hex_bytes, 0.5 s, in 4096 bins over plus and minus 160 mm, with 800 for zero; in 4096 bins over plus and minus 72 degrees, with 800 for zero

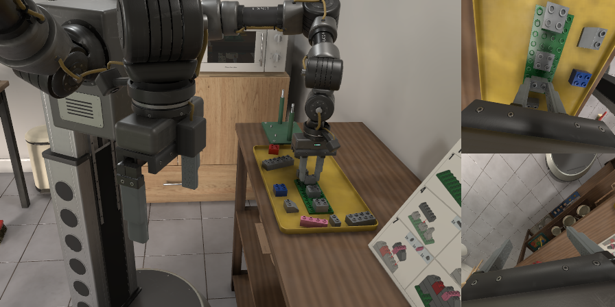R -66 281 412, 0 100 0, 38 0 92, 110. L 236 561 969, 0 100 0, -100 0 -10, 31. Base. Camera 603, 2 46 89, 100 -4 0

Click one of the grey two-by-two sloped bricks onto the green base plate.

8008008008008008000008047FA88C800800800FFA800800800
